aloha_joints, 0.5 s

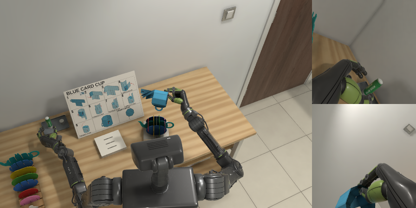R joints 34 34 -30 111 11 -16 111, 568 -80 376, 38 92 7, 85 -38 35, 0, tips 15 40 124, 24 49 125, 6 51 125, -10 43 56, -22 42 51. L joints 12 20 19 73 -44 -23 143, 573 578 79, 97 9 -21, 9 -100 0, 48, tips 15 -15 124, 24 -79 125, 6 -78 126, -10 -40 67, -22 -39 60. Torso joints 420. Base. Camera -498 86 1643, 62 -7 -79, -7 -100 3
[0.215, 0.356, 0.334, 1.281, -0.776, -0.393, 2.492, 0.50, 0.015, -0.015, 0.124, 0.024, -0.079, 0.125, 0.006, -0.078, 0.126, -0.010, -0.040, 0.067, -0.022, -0.039, 0.060, 0.587, 0.590, -0.528, 1.942, 0.198, -0.288, 1.931, 0.00, 0.015, 0.040, 0.124, 0.024, 0.049, 0.125, 0.006, 0.051, 0.125, -0.010, 0.043, 0.056, -0.022, 0.042, 0.051, 0.420, 0.000, 0.000, 0.000]

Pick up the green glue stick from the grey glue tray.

[0.431, 0.285, 0.464, 0.984, -1.109, -0.223, 2.616, 0.24, 0.016, -0.028, 0.122, 0.023, -0.070, 0.124, 0.006, -0.069, 0.124, -0.010, -0.040, 0.065, -0.021, -0.039, 0.058, 0.586, 0.590, -0.527, 1.943, 0.198, -0.288, 1.931, 0.00, 0.023, 0.076, 0.104, 0.017, 0.029, 0.115, 0.005, 0.032, 0.113, -0.010, 0.043, 0.056, -0.022, 0.042, 0.051, 0.420, 0.000, 0.000, 0.000]
